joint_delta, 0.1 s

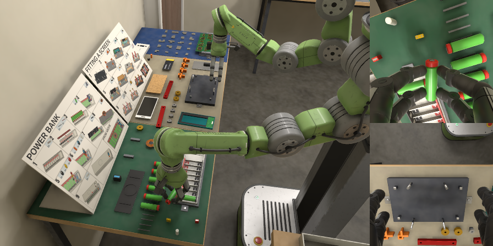R joints 21 -17 65 68 114 155 3, 446 -334 138, 0 0 -100, 0 100 0, 126, tips 18 -74 147, 18 74 147, -18 74 147, -18 -74 147. L joints 13 0 61 35 141 117 -73, 541 304 61, 0 0 -100, 93 -36 0, 12, tips 19 14 146, 18 -14 146, -18 -14 146, -18 14 146. Torso joints 755. Base. Camera 433 826 899, 10 -71 -69, -99 -15 1

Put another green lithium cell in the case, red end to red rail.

R500500500501500500500500 L487438560501501499269488t500492497i500512495m500512495r500488495 B500500500
